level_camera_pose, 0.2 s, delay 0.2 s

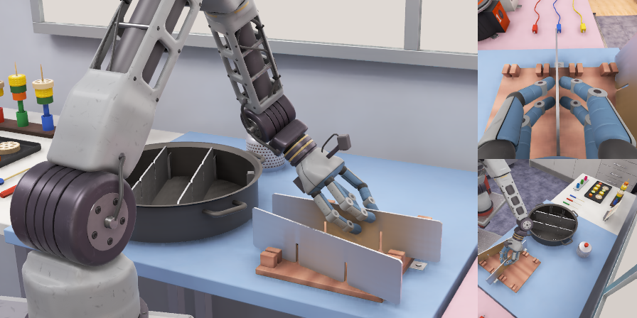R 202 586 1297, 65 68 -34, -47 0 -88, 5, tips 19 -10 146, 18 11 147, -18 11 147, -18 -11 146. Base. Camera 656, -1 34 94, 100 3 0
R550647574565568466453500412005t500500500i500500500m500500500r500500500 B500500500

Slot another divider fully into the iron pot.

R550647574565568466453500412000t500505499i500492498m500493499r500508499
